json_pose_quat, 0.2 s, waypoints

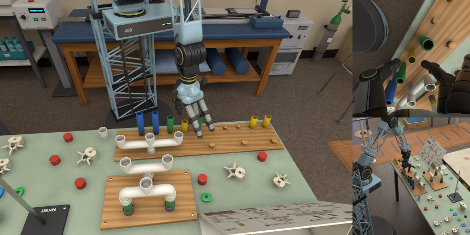R 616 4 821, 0 0 -100, 99 13 0, 50, tips 0 -38 176, 30 124 157, 0 36 178, -30 124 157. Base. Camera 1156 -356 1421, -63 37 -69, 49 87 2
{"arm": {"position": [0.616, 0.004, 0.821], "rotation": [0.002, 0.661, 0.751, 0.000], "gripper": 0.050, "thumb": [0.000, -0.038, 0.176], "index": [0.030, 0.124, 0.157], "middle": [0.000, 0.036, 0.178], "ring": [-0.030, 0.124, 0.157]}, "base": [0.000, 0.000, 0.000]}

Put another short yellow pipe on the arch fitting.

{"arm": {"position": [0.616, 0.004, 0.815], "rotation": [0.002, 0.661, 0.750, 0.001], "gripper": 0.051, "ring": [-0.030, 0.124, 0.158]}}
